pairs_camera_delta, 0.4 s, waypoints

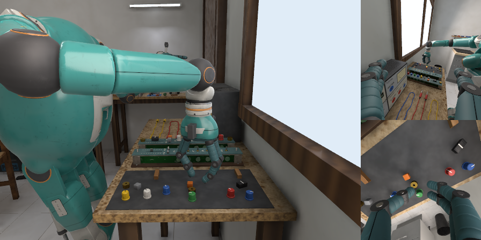R 46 129 529, 3 97 24, 88 9 -46, 23, tips 0 -21 145, 12 20 147, -12 20 147. L -48 -297 1062, 28 30 -91, -96 4 -28, 126, tips 0 75 145, 12 -74 147, -12 -74 147. Base. Camera 314, -2 -97 -25

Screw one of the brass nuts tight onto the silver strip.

R: position x=-17 y=+9 z=+6 rotation rx=-0.3 ry=-24.5 rz=-5.9 grip=+1 thumb thumb_x=+0 thumb_y=+0 thumb_z=+0 index index_x=+0 index_y=+0 index_z=+0 middle middle_x=+0 middle_y=+1 middle_z=+0 | L: position x=+0 y=+0 z=+0
